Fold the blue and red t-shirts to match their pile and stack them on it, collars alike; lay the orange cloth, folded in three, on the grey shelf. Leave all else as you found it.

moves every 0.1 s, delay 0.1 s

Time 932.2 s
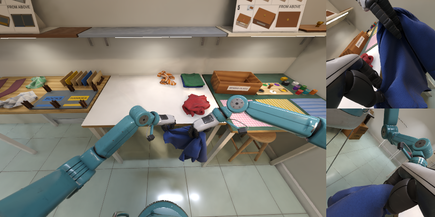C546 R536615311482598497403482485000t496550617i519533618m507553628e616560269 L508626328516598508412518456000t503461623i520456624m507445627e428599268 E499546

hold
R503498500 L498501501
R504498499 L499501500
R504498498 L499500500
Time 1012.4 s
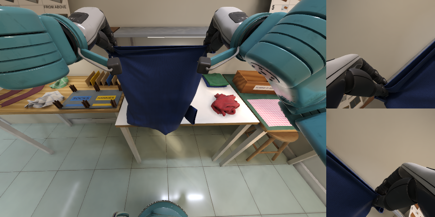C546 R532528332500572570499430572000t513542625i522550626m502552626e592552291 L462529331499571570501570429000t513455625i523449626m501450626e389518277 E499546

R499535499491499500500 L499535499491500500500
R500535500492499500500 L499535500492500500500
R500535501492500500500 L499535501492500500500
R500535501491500500500 L500534501492500500500e499512503
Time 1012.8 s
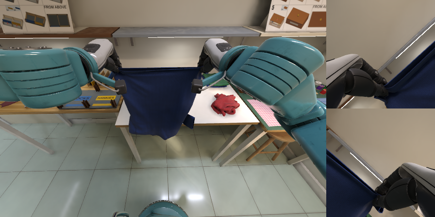C546 R531544331499580560499440580000t513542625i522550626m502552626e594560288 L462544330499580560501560420000t513455625i523449626m501450626e389524279 E499546

R500534501491500500500 L500535501491500500500e501511503
R500534501492500500500 L500535502491500500500e500513503
R500535502493500500500 L500535502492500500500e500515503
R501536502494500500500 L499535501494500500500e499515502
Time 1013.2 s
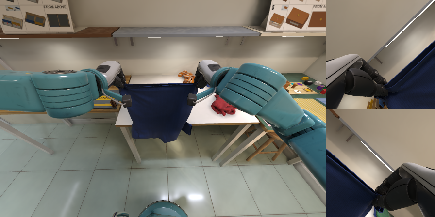C546 R531559331500587550499450587000t513542625i522550626m502552626e595568285 L462560331499587550501550413000t513455625i523448626m501450627e389530280 E499546

R501535501495500500500 L499536501495500500500e500516502
R500535502496500500500 L500536502496500500500e499517502
R500535504 L500535504e500518502
R500535507499500500500 L500534507499500500500e501519502
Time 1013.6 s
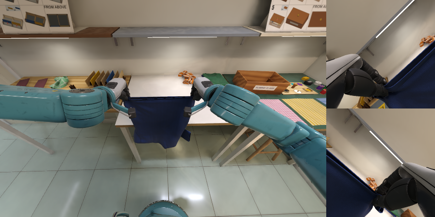C546 R531575332500590544499456590000t513542625i522550626m502552626e598574279 L462575331499590544501544410000t513455625i523448626m501450627e389537281 E499546

R500534510499500500500 L500534511499500500500e501519502
R500533514 L499533514e503516502
R500531517 L499531517e503516502
R500530518 L499530519500500500500e505514503
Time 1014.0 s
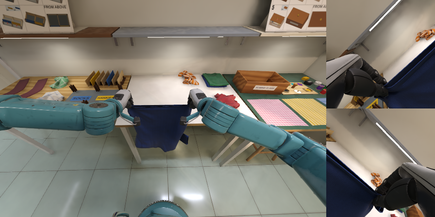C546 R531590337500590543499457590000t513543625i522550626m502552626e599579275 L462590336499590543501543410000t513455625i523448626m501450627e391545282 E499546

R500530520 L499530520
R500529522 L499528521
R500527523e497503499 L499527523
R500526524500500500500 L499526525
